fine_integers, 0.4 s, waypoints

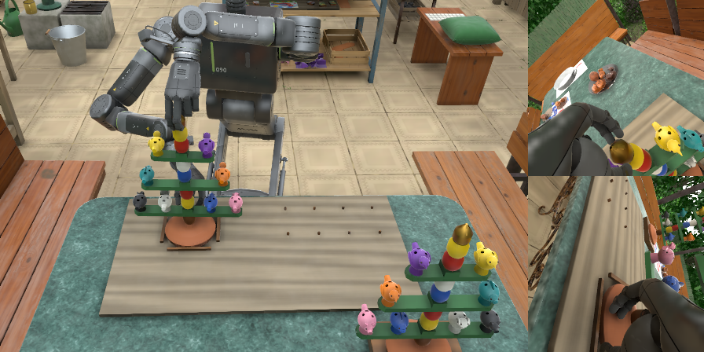R 509 -62 46, 49 -15 -86, 33 94 2, 40, tips 14 19 124, 23 74 125, 6 74 125, -10 40 66, -21 39 60. L 582 -31 384, 0 0 -100, -100 -4 0, 34, tips 16 -22 124, 24 -72 125, 6 -71 125, -10 -40 62, -22 -40 56. Base. Camera 1520 297 999, -77 -10 -63, -14 99 2
50895,-6192,4637,4396,25704,-902,3957,1449,1941,12392,2349,7389,12547,637,7406,12528,-1006,4022,6638,-2132,3943,5981,58229,-3138,38375,22694,-21717,5,3421,1578,-2224,12440,2406,-7192,12520,592,-7098,12496,-974,-4040,6151,-2189,-4016,5561,0,0,0

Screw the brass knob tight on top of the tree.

51086,-6574,3777,4462,25833,-1156,4517,1450,1941,12392,2352,7398,12550,699,8588,12814,-1044,4032,6586,-2134,3954,5935,58263,-3291,38339,26043,-17603,-69,2783,1536,-2327,12447,2407,-6505,12522,590,-6526,12499,-977,-4064,6622,-2077,-3920,5956,-3,-1,-1
